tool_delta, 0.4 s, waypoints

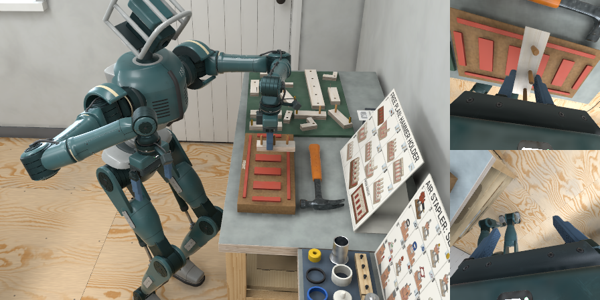R -224 857 1086, 0 100 0, -59 0 -81, 110. L 123 908 1364, 1 100 1, -9 1 -100, 37. Base. Camera 1899, -2 56 83, 100 3 0

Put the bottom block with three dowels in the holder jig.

R500500501500500500500 L472638516499501502491
